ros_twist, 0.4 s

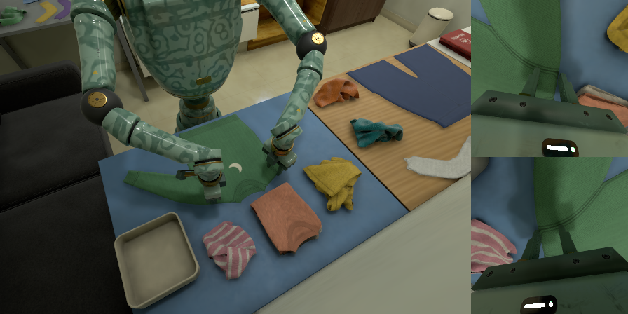R 519 -136 24, 1 0 -100, -97 25 -1, 35. L 519 111 23, 0 -1 -100, 97 26 0, 37. Base. Camera 843 -227 746, -49 26 -83, 45 89 2

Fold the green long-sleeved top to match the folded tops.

right_twist: {linear: {x: 0.002, y: -0.002, z: -0.005}, angular: {x: 0.00, y: 0.00, z: 0.00}}
right_gripper: {position: 0.035}
left_twist: {linear: {x: -0.001, y: 0.000, z: -0.006}, angular: {x: 0.00, y: 0.00, z: 0.00}}
left_gripper: {position: 0.037}
cmd_vel: {linear: {x: 0.000, y: 0.000}, angular: {z: 0.000}}
